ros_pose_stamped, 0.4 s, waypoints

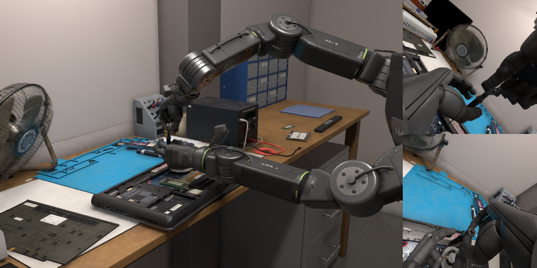R 661 -246 137, 6 -2 -100, 44 -90 4, 3, tips 15 28 90, 15 48 91, 5 38 53, -9 36 47, -18 35 43. L 662 -235 110, 23 -97 0, -97 -23 0, 23, tips 13 -22 105, 20 -57 106, 5 -57 105, -8 -34 55, -18 -33 50. Camera 730 846 450, -14 -95 -28, -99 14 0
right_pose: {position: {x: 0.6607, y: -0.2456, z: 0.1373}, orientation: {x: 0.974, y: 0.224, z: 0.028, w: 0.015}}
right_gripper: {position: 0.0028}
right_thumb: {thumb_x: 0.0153, thumb_y: 0.0275, thumb_z: 0.0895}
right_index: {index_x: 0.0153, index_y: 0.0483, index_z: 0.0912}
right_middle: {middle_x: 0.0053, middle_y: 0.0375, middle_z: 0.0530}
right_ring: {ring_x: -0.0088, ring_y: 0.0363, ring_z: 0.0471}
right_little: {little_x: -0.0182, little_y: 0.0348, little_z: 0.0425}
left_pose: {position: {x: 0.6624, y: -0.2349, z: 0.1098}, orientation: {x: 0.552, y: -0.439, z: 0.556, w: 0.440}}
left_gripper: {position: 0.0228}
left_thumb: {thumb_x: 0.0129, thumb_y: -0.0218, thumb_z: 0.1049}
left_index: {index_x: 0.0196, index_y: -0.0574, index_z: 0.1056}
left_middle: {middle_x: 0.0050, middle_y: -0.0570, middle_z: 0.1052}
left_ring: {ring_x: -0.0083, ring_y: -0.0339, ring_z: 0.0555}
left_little: {little_x: -0.0180, little_y: -0.0329, little_z: 0.0499}

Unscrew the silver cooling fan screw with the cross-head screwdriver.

right_pose: {position: {x: 0.6610, y: -0.2455, z: 0.1306}, orientation: {x: 0.972, y: 0.232, z: 0.029, w: 0.014}}
right_gripper: {position: 0.0000}
right_thumb: {thumb_x: 0.0174, thumb_y: 0.0407, thumb_z: 0.0835}
right_index: {index_x: 0.0182, index_y: 0.0354, index_z: 0.0839}
right_middle: {middle_x: 0.0053, middle_y: 0.0376, middle_z: 0.0529}
right_ring: {ring_x: -0.0091, ring_y: 0.0358, ring_z: 0.0468}
right_little: {little_x: -0.0176, little_y: 0.0340, little_z: 0.0431}
left_pose: {position: {x: 0.6623, y: -0.2348, z: 0.1099}, orientation: {x: 0.552, y: -0.439, z: 0.556, w: 0.440}}
left_gripper: {position: 0.0232}
left_thumb: {thumb_x: 0.0128, thumb_y: -0.0219, thumb_z: 0.1049}
left_index: {index_x: 0.0196, index_y: -0.0565, index_z: 0.1055}
left_middle: {middle_x: 0.0050, middle_y: -0.0564, middle_z: 0.1052}
left_ring: {ring_x: -0.0084, ring_y: -0.0345, ring_z: 0.0551}
left_little: {little_x: -0.0178, little_y: -0.0329, little_z: 0.0500}
